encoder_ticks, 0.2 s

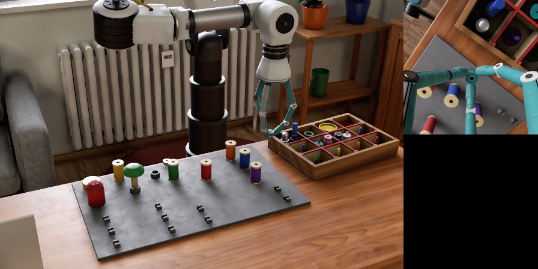R joints 73 40 -88 123 74 -91 80, 478 -100 933, -1 0 -100, 100 4 -1, 15, tips 0 -12 199, 12 8 199, -14 8 199. Torso joints 439. Base. Camera 1405 -830 1534, -77 44 -46, 50 87 -1
2883,2502,1051,3444,2891,1016,2961,15,0,-12,199,12,8,199,-14,8,199,439,0,0,2048

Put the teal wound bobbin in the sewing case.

2883,2396,1057,3371,2883,1004,3047,1,0,-2,196,0,0,195,-1,0,194,439,0,0,2048
